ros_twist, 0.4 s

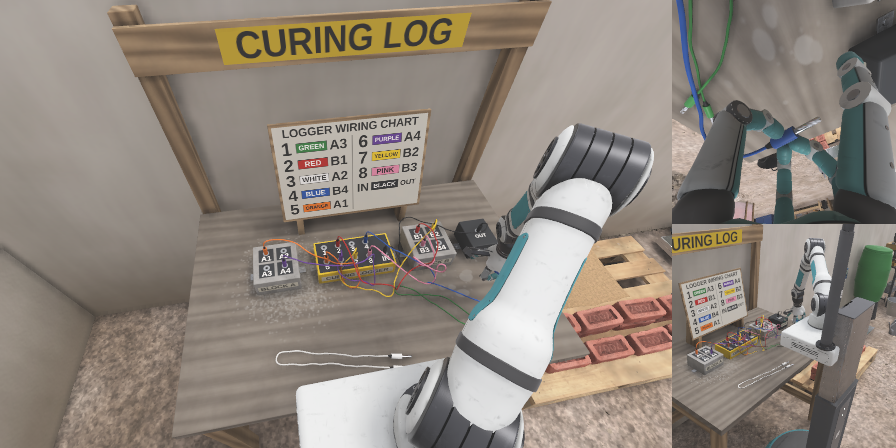R 433 -414 124, 2 -24 -97, 14 -96 24, 12, tips 0 -14 131, 91 -29 145, 7 11 131, -8 11 132, -89 -30 145. Base. Camera 18 170 976, 63 -11 -76, -18 -98 0

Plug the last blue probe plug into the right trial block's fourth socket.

twist: {linear: {x: 0.083, y: 0.007, z: 0.004}, angular: {x: -0.31, y: 0.37, z: 1.27}}
gripper: {position: 0.000}
thumb: {thumb_x: 0.000, thumb_y: 0.000, thumb_z: 0.000}
index: {index_x: 0.000, index_y: 0.000, index_z: 0.000}
middle: {middle_x: 0.000, middle_y: 0.000, middle_z: 0.000}
ring: {ring_x: 0.000, ring_y: 0.000, ring_z: 0.000}
little: {little_x: 0.000, little_y: 0.000, little_z: 0.000}
cmd_vel: {linear: {x: 0.000, y: 0.000}, angular: {z: 0.000}}
